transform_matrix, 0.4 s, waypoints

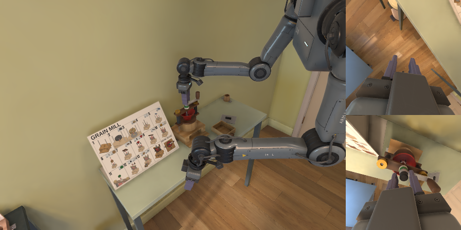R 538 -207 248, 0 0 -100, -11 -99 0, 33. L 435 270 167, 26 2 -97, 6 -100 0, 34. Base. Camera 300 790 908, 25 -77 -59, -96 -25 -9
right matrix: 0.994 -0.108 0.000 0.538 -0.108 -0.994 -0.001 -0.207 0.000 0.001 -1.000 0.248; gripper: 0.033
left matrix: 0.964 0.063 0.259 0.435 0.061 -0.998 0.017 0.270 0.259 0.000 -0.966 0.167; gripper: 0.034
base: 0.000 0.000 0.000

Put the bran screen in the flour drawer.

right matrix: 0.994 -0.108 0.001 0.534 -0.108 -0.994 0.003 -0.207 0.001 -0.003 -1.000 0.249; gripper: 0.036
